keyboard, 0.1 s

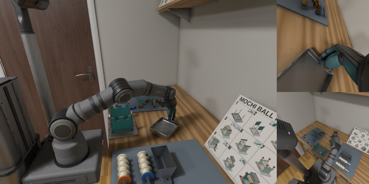R 171 544 872, -16 96 -21, 60 26 76, 0, tips 14 38 103, 21 49 107, 5 50 108. Base. Camera 1391, -2 37 93, 100 5 0

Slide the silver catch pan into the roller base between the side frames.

> a2 r4 w1 e1
